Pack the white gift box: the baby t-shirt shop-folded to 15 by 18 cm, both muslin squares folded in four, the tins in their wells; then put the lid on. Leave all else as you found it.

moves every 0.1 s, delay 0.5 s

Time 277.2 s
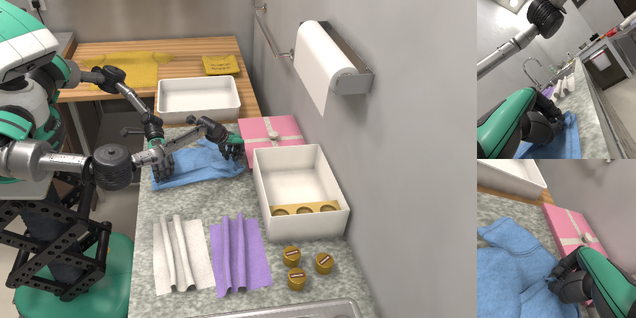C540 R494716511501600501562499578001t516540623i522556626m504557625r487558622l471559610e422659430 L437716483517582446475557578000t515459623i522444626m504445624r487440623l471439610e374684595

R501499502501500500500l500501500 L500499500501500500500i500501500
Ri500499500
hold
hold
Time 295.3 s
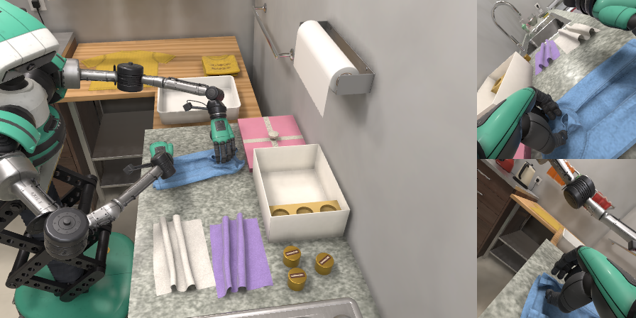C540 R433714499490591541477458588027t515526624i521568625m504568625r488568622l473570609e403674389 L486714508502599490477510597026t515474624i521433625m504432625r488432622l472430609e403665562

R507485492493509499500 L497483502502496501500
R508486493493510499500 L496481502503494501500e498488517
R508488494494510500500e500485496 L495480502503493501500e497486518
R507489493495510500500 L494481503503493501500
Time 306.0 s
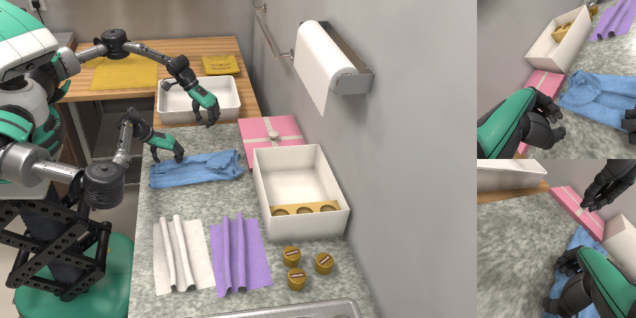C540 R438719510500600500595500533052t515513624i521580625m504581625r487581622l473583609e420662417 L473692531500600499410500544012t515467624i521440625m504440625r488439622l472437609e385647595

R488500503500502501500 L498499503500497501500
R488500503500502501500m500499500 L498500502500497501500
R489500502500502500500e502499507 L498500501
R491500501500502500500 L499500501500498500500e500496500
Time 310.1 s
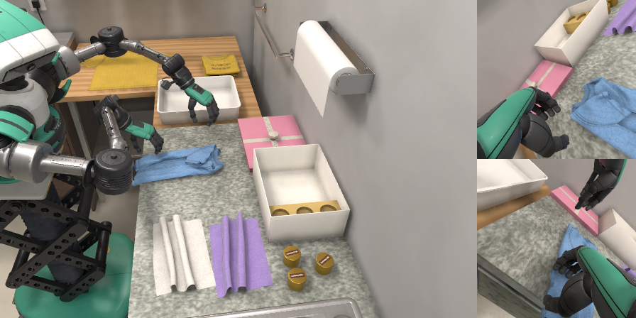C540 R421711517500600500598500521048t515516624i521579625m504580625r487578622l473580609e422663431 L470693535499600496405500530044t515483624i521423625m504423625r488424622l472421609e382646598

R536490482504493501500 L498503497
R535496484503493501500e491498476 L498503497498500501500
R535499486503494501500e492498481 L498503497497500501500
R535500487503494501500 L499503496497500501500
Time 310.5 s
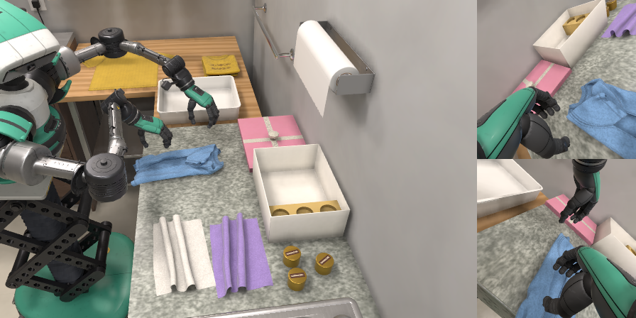C540 R432702512499600504595500530050t515514624i521579625m504579625r487580622l473582609e421658419 L470694534498600493405500530048t515485624i521422625m504422625r488421622l472419609e382647599

R534501488503494501500 L499504496498500501500
R534501489503495501500 L498504496498500500500
R532501490503495501500 L498503496497500500500
R527502492503496501500 L498502497
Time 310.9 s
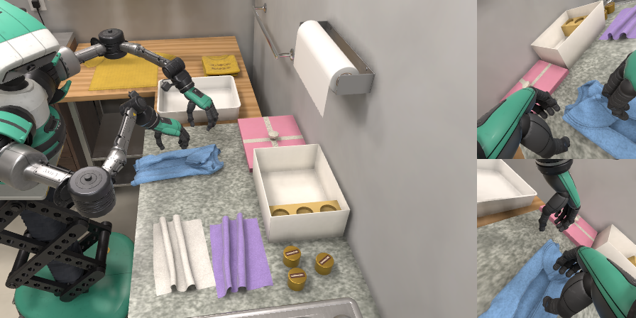C540 R447699504496600508591500541050t515514624i521579625m504579625r487580622l473582609e417657405 L469696532496599489405500530048t515485624i521422625m504421625r488421622l472419609e382648599

R520502494502497501500 L499502498499500501500
R514501496501498500500 L499501498499500501500
hold
R501500500
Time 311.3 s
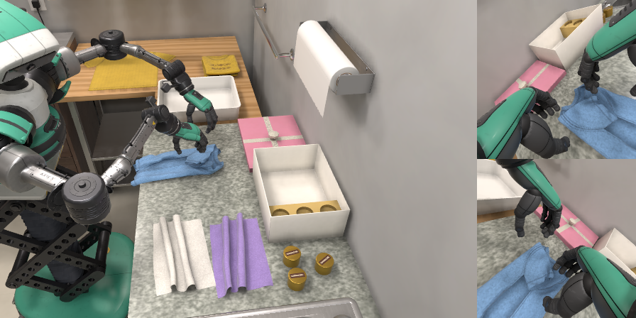C540 R462699499493599512587500549050t515514624i521579625m504579625r487580622l473582609e415658401 L468697530496599485405500530048t515485624i521422625m504421625r488421622l472419609e382649599

hold
hold
hold
L500500500
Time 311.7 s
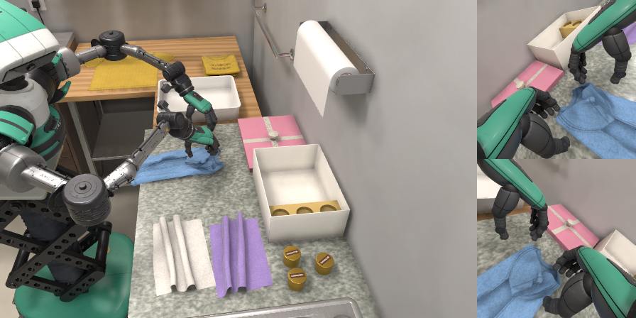C540 R470700497491599514585500553050t515514624i521579625m504579625r487580622l473582609e415659401 L468698529495598483405500530048t515485624i521422625m504421625r488421622l472419609e382650599

R501499500 L501500500 B499500500
R503499500 L503500501 B497501500
R505499501 L505499501 B494501500
R507499502 L506499501 B492500499
R508499502 L508499501 B491500499
R511499501e503497506 L511499501 B489501499
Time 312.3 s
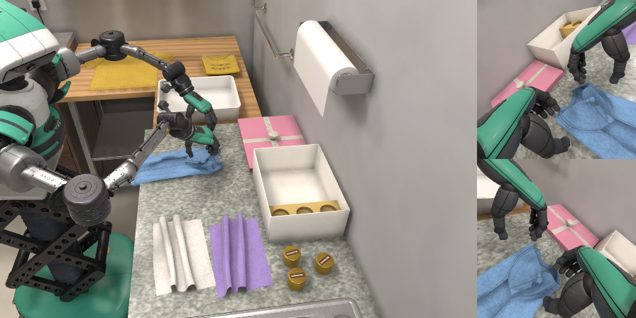C540 R470700497491599514585500553050t515514624i521579625m504579625r487580622l473582609e415659401 L468698529495598483405500530048t515485624i521422625m504421625r488421622l472419609e382650599

R513500501e503497506 L513500502500499500500 B487501499
R513499502e503499507 L513499503 B486501499
R513499502e504500509 L513499502 B486501499
R515499502e504500510 L514499502 B485501499
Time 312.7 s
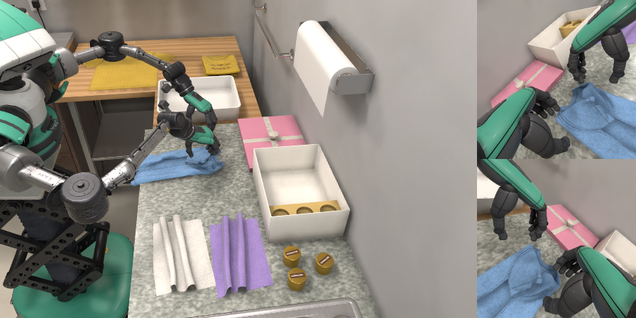C540 R470700497491599514585500552050t515514624i521579625m504579625r487580622l473582609e413659402 L468698529494598483405500530048t515485624i521422625m504421625r488421622l472419609e381650598

R516500502500499500500e504500511 L515500502 B484501499
R515500502e504500511 L515499502 B484502498
R514500503e503500510 L514499502500499499500 B485502498
R514500503 L514500503 B486501499
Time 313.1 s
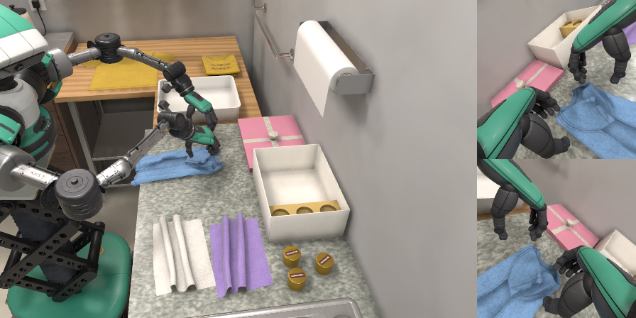C540 R470700497491599514585500552050t515514624i521579625m504579625r487580622l473582609e409658405 L468698529494598483405499530048t515485624i521422625m504421625r488421622l472419609e379650594

R513499502 L513500502 B487501499
R512500501 L512501501 B488501499
R510500501 L510500501 B489500499
R508500502 L508499502 B491500499
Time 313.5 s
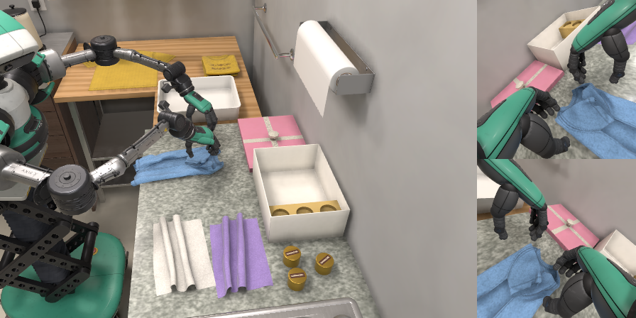C540 R470700497491599514585501553050t515514624i521579625m504579625r487580622l473582609e404658409 L468698529494598483405500530048t515485624i521422625m504421625r488421622l472419609e376651590

R506499501 L506499501 B493501499
R505500501 L505500501 B496501500
B498500500
hold
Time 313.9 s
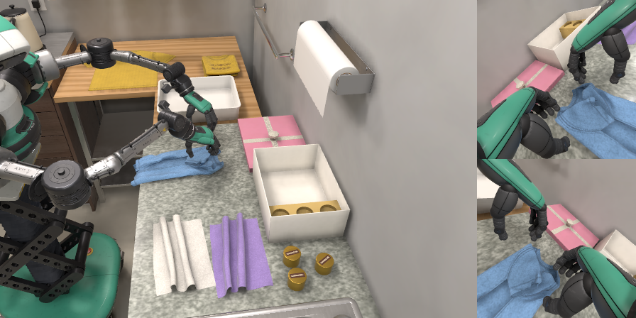C540 R470700497491599514585500552050t515514624i521579625m504579625r487580622l473582609e399658413 L468698529495598483404500530048t515485624i521422625m504421625r488421622l472419609e373652586

hold
hold
hold
hold
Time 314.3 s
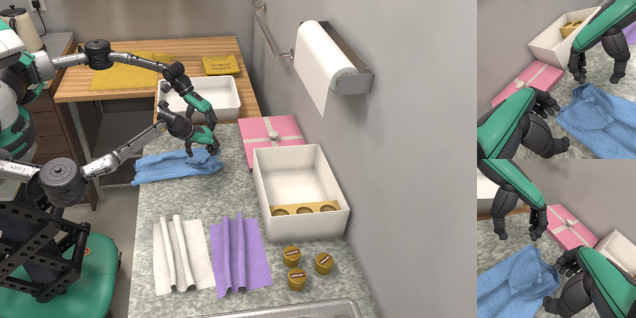C540 R470700497491599514585500552050t515514624i521579625m504579625r487580622l473582609e397658415 L468698529495598483405500530048t515485624i521422625m504421625r488421622l472419609e372652583

hold
hold
R505501501500502502500 L504502498
R511504502500505504500 L509505496500499501500
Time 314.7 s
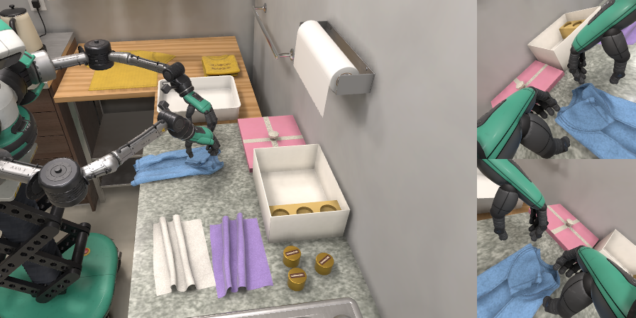C540 R470700497491599514585500552050t515514624i521579625m504579625r487580622l473582609e396658415 L468698529495598483405500530048t515485624i521422625m504421625r488421622l472419609e372652583

R517508503500506505500 L514509494501499502500
R520511503500507505500 L517513494501499502500
R519513503500506504500 L517515494
R517515502500504503500 L515515495500499500500
R514516502 L513516497
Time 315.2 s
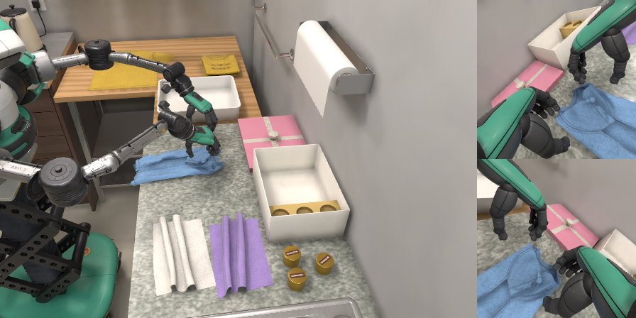C540 R471700497490598514586501551050t515514624i521579625m504579625r487580622l473582609e397658416 L469699529495598483405500530048t515485624i521422625m504421625r488421622l472419609e372652582

R512517502 L512518498
R510515501 L510515499
R506512501 L507512499
R503507501 L503506500
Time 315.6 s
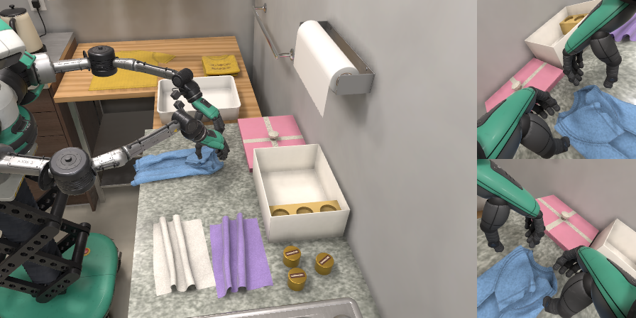C540 R479704499484597516590508543050t515514624i521579625m504579625r487580622l473582609e398659427 L475704526492598484404497529048t515485624i521422625m504421625r488421622l472419609e378655573

hold
hold
hold
hold
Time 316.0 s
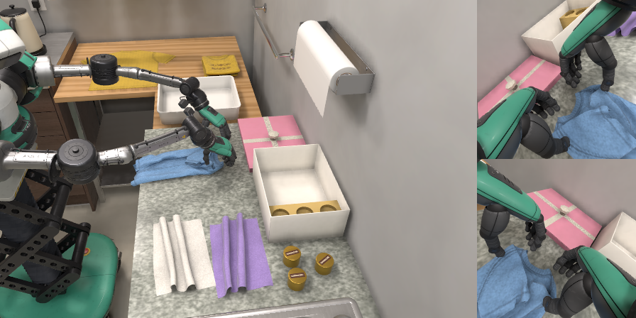C540 R484712499483597516590509542050t515514624i521579625m504579625r487580622l473582609e398661438 L481711525492598484404497528048t515485624i521422625m504421625r488421622l472419609e381659564

hold
R499502500 L500502500
R499505500 L500505501
R500508500 L500508501
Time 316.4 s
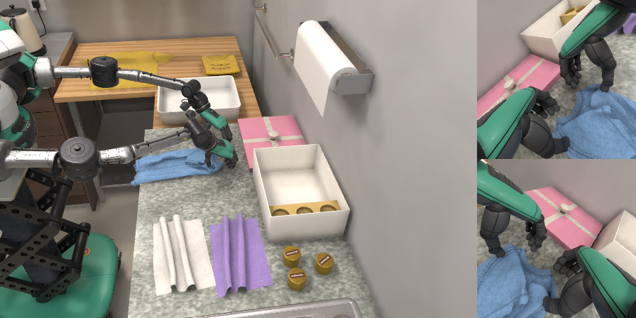C540 R485713500483597516590509542050t515514624i521579625m504579625r487580622l473582609e398661440 L481713525492598484404497528048t515485624i521422625m504421625r488421622l472419609e381659563

R500508500 L500509500
R500508500 L499508500
R500506500 L499506500
R499503500
L500501500
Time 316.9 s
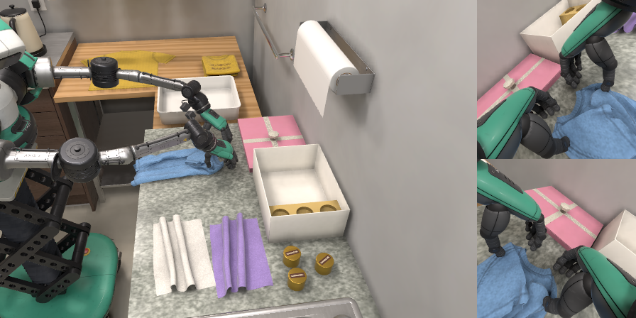C540 R485714499483597516590509542050t515514624i521579625m504579625r487580622l473582609e398662440 L482714525493598484404497528048t515485624i521422625m504421625r488421622l472419609e381660562

hold
hold
hold
Rt500505500i500495500m500495500r500495500l500494500 L499500500t500494500i500505500m500505500r500505500l500505500
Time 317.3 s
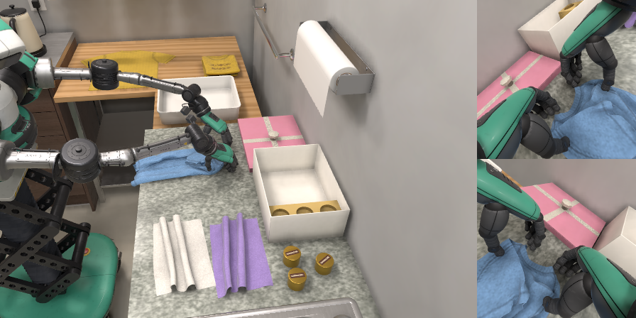C540 R485718499483597516590509542050t515514624i521579625m504579625r487580622l473582609e397663441 L482717526493598484404497528048t515485624i521422625m504421625r488421622l472419609e381662562

R499501499
R498501499t500505500i500495500m500495500r500495500l500494500 L498501501r500505500
R497501499t500504500i500495500m500495500r500495500l500494500 Lt500496500i500504500m500505500r500505500l500505500
R497501499t500504500i500495500m500495500r500495500l500494500 L497500501t500496500i500504500m500505500r500505500l500505500
R497501498i500495500m500495500r500495500l500495500 L497500501t500496500i500504500r500505500l500505500
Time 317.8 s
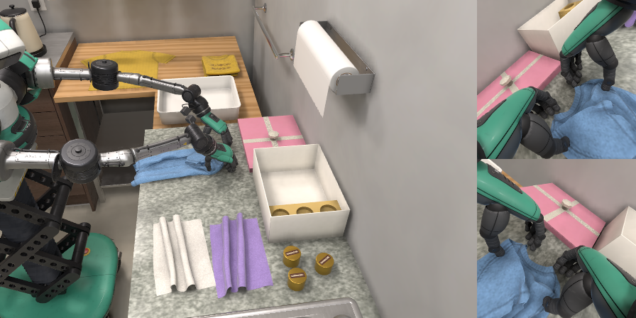C540 R485718499483597516590508542050t515514624i521579625m504579625r487580622l473582609e397663441 L482718526493598484404497528048t515485624i521422625m504422625r488421622l472419609e381662562

R497500498t500503500i500495500m500495500r500495500l500495500 L497501501t500496500i500504500m500505500r500505500l500505500
R497500499t500503500i500495500m500495500r500495500l500495500 L498501500t500496500i500504500m500505500r500505500l500505500
R497500499t500504500i500495500m500495500r500495500l500495500 L497500500t500496500i500504500r500505500l500505500
R498500499t500504500i500495500m500495500r500495500l500495500 L497501501t500496500i500504500m500505500r500505500l500505500
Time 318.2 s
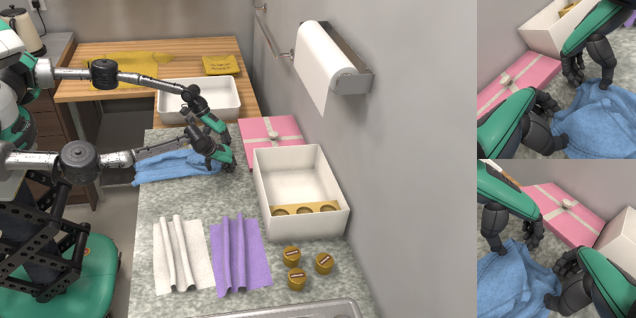C540 R484718499483597516590509542041t515519624i521574625m504574625r488575622l472575609e397664439 L481718526493598484404497528038t515479624i521426625m504426625r488426622l472424609e381662563

R498500499t500504500i500495500m500495500r500495500l500495500 L498501501t500496500i500504500m500505500r500505500l500505500
R497500499t499504500i500495500m500495500r500495500l500495500 L498501500t500496500i500504500m500505500r500505500l500505500
Rt499504500i500494500m500495500r500495500l500495500 L498501500t500496500i500505500m499505500r500505500l500505500
R499499499t500504500i500494500m500495500r500495500l500495500 Lt500495500i500505500m500505500r500506500l500506500
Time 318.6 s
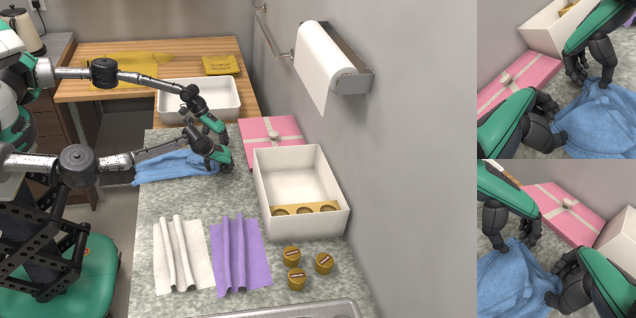C540 R483718499483597516590509542029t515523624i521567625m504567625r488568622l472568609e397664436 L480718526493598484404497528027t515474624i521432625m504433625r488434622l472431609e380662565

Rt500505500i500494500m500495500r500495500l500495500 L499501500t500495500i500505500m500505500r500506500l500506500
Rt500505500i500493500m500495500r500495500l500495500 Lt499494500i500505500m500506500r500506500l501506500
Rt500505500i500493499m500494500r500495500l501495500 Lt499494500i500505500m500506500r500506500l501506500
Rt500506500i500492499m500494500r500495500l501495500 Lt499493500i500506500m500506500r500506500l500506500
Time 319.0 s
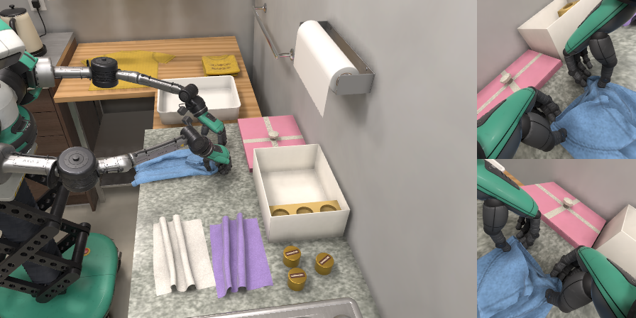C540 R482719498483597516590509542019t515527624i521561626m504561625r488562622l472561609e397665434 L479718527493598484404497528017t515470624i521437625m504438625r488440622l472438609e379662567

Rt500506500i500494498m500494499r500495500l500495500 Lt499492499i500506500m500507499
Rt500507499m500494499r500495500l500497500 Lt499494499i500507499m500508499
R501501500t500511497i499494498m500496498r500495500 Lt499493498m500504498
Rt503530489i498485494m501492496 Lt501475491i499512495m501508496
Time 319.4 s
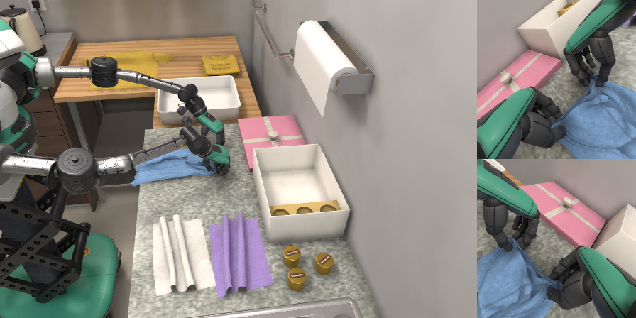C540 R481718498483597516590509542010t515531624i521556626m504556626r488557622l472556609e397665433 L478718527493598484404497528009t516467625i521442626m504443626r488446622l472444609e379662567

Rt506544477i497477488m501488493 Lt504459481i498520491m501512493
Rt507547472i496474485m502486492 Lt506449470i497527486m502516491
Rm500486492
hold
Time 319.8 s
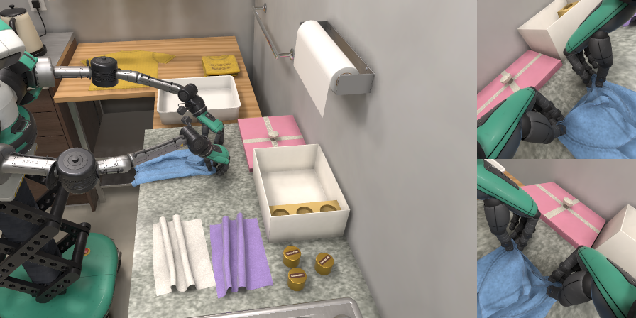C540 R481718498483597516590509542003t515532626i521549625m504550626r488550622l472549609e397665433 L478718527493598484404498528002t516465626i521447627m504448627r488452622l472451609e379662567

Lt506451470i497529485
Rt506545473
hold
hold
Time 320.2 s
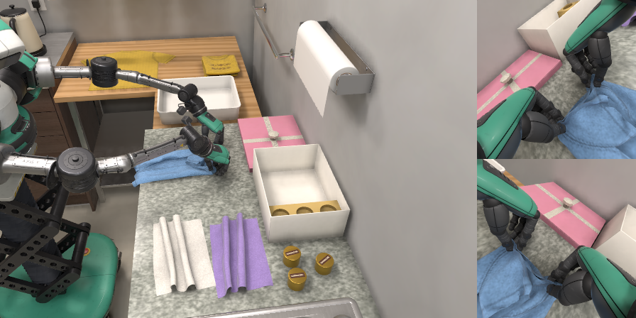C540 R482718498483597516590509542000t516535625i522550626m507550626r488547622l472549609e397665433 L478718527493598484404497528000t515462626i521447626m502449626r488453622l472451609e379662567

R500499499500500499500 L500500500
R499497499 L499497500
R498494499501500498500 L498493500500500499500e498493507
R497489500501500497500 L496490500500500498500t505457477i497525488m503514493
R495486499501500497500e500494484 L495486499499500497500t503464483i498521491m503511494
R494484499502500496500e500493482 L493484499499500497500t502472488i498517493m502510495
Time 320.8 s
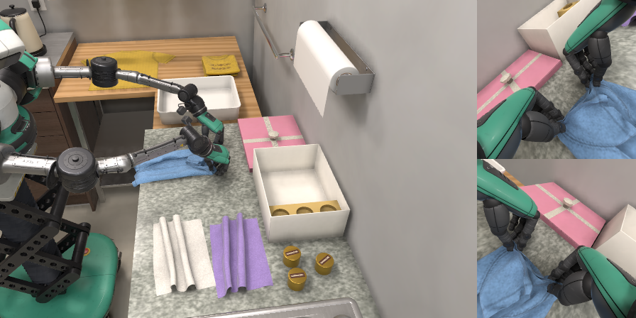C540 R482718498483597516590509542000t516536625i522551626m503550626r488546622l472549609e397665433 L478718527493598484404497528000t516461626i522446627m502449626r488453622l472451609e379662567

R492483499502500496500e500494481 L492481498499500498500t501473489m499510495
R491481499501499497500 L491480497499500498500
R489479498501499497500 L488479497
R487476497501499496500 L486476498500500498500
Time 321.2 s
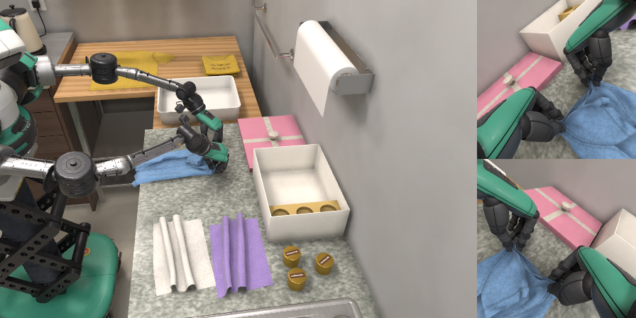C540 R481715498487598517591505542000t515536625i522551626m503550626r488546622l472549609e397665429 L477715526495599484404499528000t516462626i522446627m505448627r488453622l472451609e378660570

R484477496501499497500 L483477497499500498500t502468486i498519492m502510495
R482479496501499497500 L481479497499500498500t502469487i498518493
R481482496501499497500 L481482496t502468486i499519492
R481486496500499498500 L480485496499500499500t503469487
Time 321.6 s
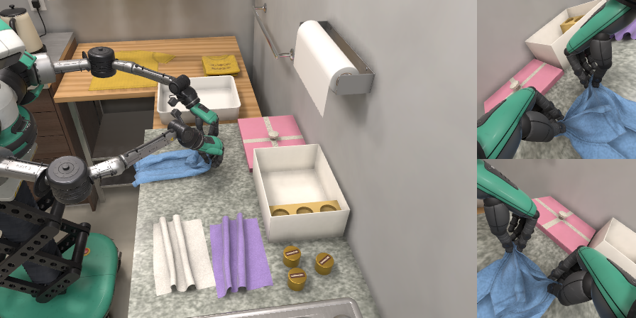C540 R478707497492598519591499542000t516536625i522551626m503550626r488546622l472549609e397662421 L474707525498598482404503528000t516462626i522446627m502448627r488453622l472451609e376656577

R479488495500499498500 L477487495499500498500t503468486e487491516
R476489495500500498500 L474488495500500498500t503470488i503518493
R474491495500500498500e492493480 L472489494500499499500
R473492495500499498500e492494481 L471490493500499499500t504466485i503521492m502511495
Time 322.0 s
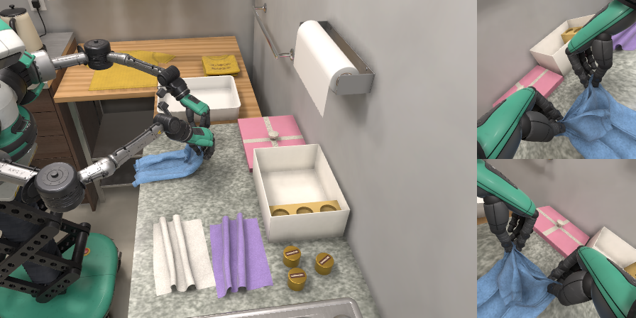C540 R471698496498598520590493543000t516536625i522551626m503550626r488546622l472549609e395659411 L467697524502598482404507527000t516462626i520446627m502448627r488453622l472451609e371652584

R473493494500499498500 L472492493500499498500t505462481i503523490m503512493
R473495494 L472494494500499498500t505458478i502526489m503514493
R474498494500499498500 L472497494500499498500t504454474i498528487m502515492
R474500495500499497500 L472500494500499498500t504451470i497530485m499517491
